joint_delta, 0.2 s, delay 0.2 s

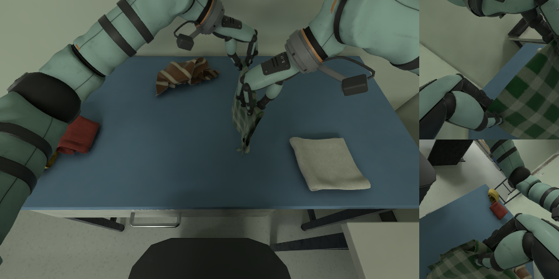R joints 77 64 -47 120 130 -78 1, 414 -83 1005, 0 6 -100, -2 100 6, 0, tips 13 29 106, 18 41 105, 2 42 106. L joints 84 27 -43 76 118 -79 -10, 546 -82 1006, 0 -25 -97, -2 97 -25, 0, tips 13 -31 105, 18 -42 105, 5 -42 106. Torso joints 194. Base. Head 0 48. Camera 167 -1 1298, 52 0 -86, 0 -100 0

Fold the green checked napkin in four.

R459578529540543493467499t504534484i497482491m502488494 L514453483492462531520500t503470485i498519490m500511494
